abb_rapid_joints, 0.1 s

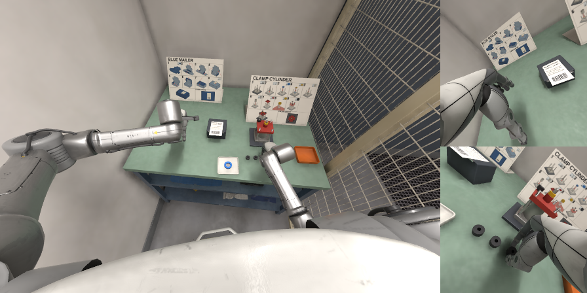R joints -3 14 -9 106 1 -66 22, 530 -333 22, 0 0 -100, 99 -15 0, 10, tips 16 32 134, 17 69 135, 7 48 68, -11 47 60. L joints 59 42 -77 111 29 -79 88, 643 82 209, 0 0 -100, -100 0 0, 104, tips 9 10 133, 25 -112 135, 6 -113 135, -11 -113 131. Torso joints 868. Base. Camera 127 -12 756, 57 -9 -81, -16 -99 0
T_ROB_R: MoveAbsJ [-2.6,14.1,-8.7,105.7,0.7,-65.8,21.8], vmax, fine, tool0;
T_ROB_R: g_MoveTo 10.2;
T_ROB_R: Set_thumb [15.6,32.3,133.7];
T_ROB_R: Set_index [16.8,69.0,135.1];
T_ROB_R: Set_middle [6.9,48.4,67.5];
T_ROB_R: Set_ring [-10.8,47.1,60.2];
T_ROB_L: MoveAbsJ [59.0,41.5,-76.6,111.3,28.6,-78.9,87.8], vmax, fine, tool0;
T_ROB_L: g_MoveTo 103.7;
T_ROB_L: Set_thumb [8.8,9.9,133.1];
T_ROB_L: Set_index [24.9,-112.5,134.8];
T_ROB_L: Set_middle [6.5,-112.5,135.3];
T_ROB_L: Set_ring [-11.4,-113.2,131.3];
Set_torso [867.5];
Set_base [0.0,0.0,0.0];

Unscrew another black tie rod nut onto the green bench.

T_ROB_R: MoveAbsJ [-2.6,14.1,-8.7,105.7,0.7,-65.8,21.7], vmax, fine, tool0;
T_ROB_R: g_MoveTo 0.0;
T_ROB_R: Set_thumb [14.6,38.2,131.7];
T_ROB_R: Set_index [16.8,63.0,134.1];
T_ROB_R: Set_middle [6.9,48.0,68.0];
T_ROB_R: Set_ring [-10.7,46.3,60.5];
